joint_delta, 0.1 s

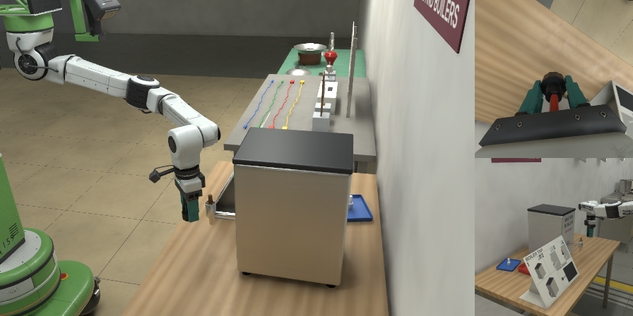R joints -6 75 85 48 -76 -84 -81, 912 -243 206, 0 0 -100, -62 78 0, 45. Torso joints 548. Base. Camera 1297 -1212 888, -22 87 -44, 97 23 -3

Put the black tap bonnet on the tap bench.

R513486507494505516705490 B500500500
